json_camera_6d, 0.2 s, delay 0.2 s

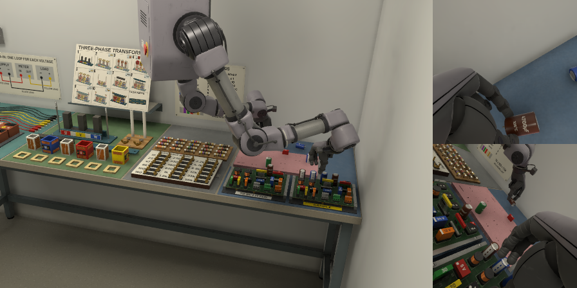R 375 84 1558, -4 83 56, -23 -55 80, 38, tips 15 20 124, 23 74 125, 5 74 125, -11 40 66, -27 37 60. L 246 -34 2007, 13 97 21, -30 24 -92, 9, tips 15 -31 124, 22 -65 125, 5 -44 64, -12 -41 57, -28 -39 51. Base. Camera 844, 3 -91 -42
{"right": {"position": [0.375, 0.084, 1.558], "rotation": [-0.971, 0.095, -0.219, -0.235, -0.551, 0.801], "gripper": 0.038, "thumb": [0.015, 0.020, 0.124], "index": [0.023, 0.074, 0.125], "middle": [0.005, 0.074, 0.125], "ring": [-0.011, 0.040, 0.066], "little": [-0.027, 0.037, 0.060]}, "left": {"position": [0.246, -0.034, 2.007], "rotation": [0.945, -0.052, -0.323, -0.302, 0.243, -0.922], "gripper": 0.009, "thumb": [0.015, -0.031, 0.124], "index": [0.022, -0.065, 0.125], "middle": [0.005, -0.044, 0.064], "ring": [-0.012, -0.041, 0.057], "little": [-0.028, -0.039, 0.051]}, "base": [0.000, 0.000, 0.000]}

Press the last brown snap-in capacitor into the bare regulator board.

{"right": {"position": [0.368, 0.055, 1.588], "rotation": [-0.968, 0.142, -0.207, -0.249, -0.658, 0.711], "gripper": 0.038, "thumb": [0.015, 0.020, 0.124], "index": [0.023, 0.074, 0.125], "middle": [0.005, 0.074, 0.125], "ring": [-0.012, 0.041, 0.065], "little": [-0.027, 0.037, 0.059]}, "left": {"position": [0.266, -0.033, 1.950], "rotation": [0.856, -0.081, -0.511, -0.507, 0.060, -0.860], "gripper": 0.000, "thumb": [0.017, -0.042, 0.121], "index": [0.021, -0.055, 0.122], "middle": [0.005, -0.045, 0.062], "ring": [-0.012, -0.042, 0.056], "little": [-0.027, -0.039, 0.051]}, "base": [0.000, 0.000, 0.000]}
